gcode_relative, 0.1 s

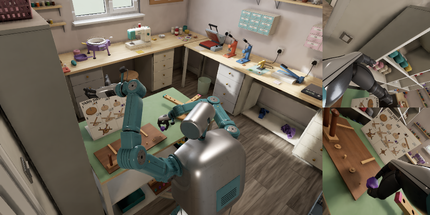R 529 -22 93, 0 0 -100, 89 46 0, 18, tips 16 23 124, 15 69 125, 6 43 64. L 476 414 630, 100 5 -7, 7 -94 34, 96, tips 15 12 123, 21 -106 124, 4 -106 125. Base. Camera -365 627 1120, 65 -46 -60, -55 -83 3

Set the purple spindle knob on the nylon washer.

T1 G91 G1 X6.9 Y-19.2 Z10.9 A-0.2 B0.1 C-2.1 S3.1
